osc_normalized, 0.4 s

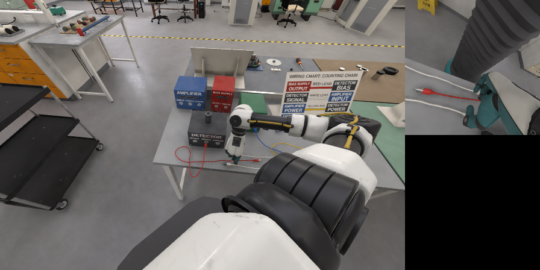R 228 -409 910, 4 -22 -98, -53 82 -21, 19, tips 17 23 107, 17 71 107, 6 44 74, -10 40 66, -22 39 60. Base. Head -38 52. Camera 50 -52 1536, 48 -38 -79, -62 -79 0

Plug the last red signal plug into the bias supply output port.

[-0.304, -0.351, -0.080, 0.085, 0.248, 0.328, 0.59, 0.000, 0.000, 0.000, 0.000, 0.000, 0.000, 0.000, 0.000, 0.000, 0.000, 0.000, 0.000, 0.000, 0.000, 0.000, 0.000, 0.000, 0.000, 0.000, 0.000]
